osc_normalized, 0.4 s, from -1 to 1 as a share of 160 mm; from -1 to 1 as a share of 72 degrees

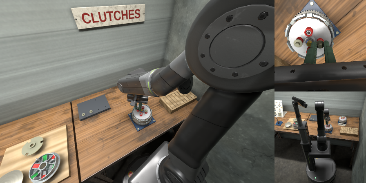R 124 346 967, 0 0 -100, -65 76 0, 16. Base. Head 50 45. Camera -118 64 1476, 46 54 -71, 77 -64 0

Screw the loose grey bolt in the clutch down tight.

[0.002, 0.003, 0.004, -0.001, -0.001, 0.024, 1.00, 0.000, 0.000, 0.000, 0.000, 0.000]
